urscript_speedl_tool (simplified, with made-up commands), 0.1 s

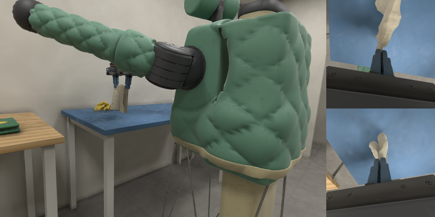R -317 38 1251, 7 99 -8, 72 0 70, 3. L -218 37 1142, -11 99 11, 72 0 69, 2. Base. Camera 1040, 1 14 99, 100 -4 0

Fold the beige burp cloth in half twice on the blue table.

right: speedl(in_tool([0.002, 0.021, 0.032, 0.05, 0.02, 0.00]), a=5)
right: rq_move(252)
left: speedl(in_tool([-0.008, 0.017, 0.031, 0.09, 0.01, 0.01]), a=5)
left: rq_move(242)
set_base([0.000, 0.000, 0.00])
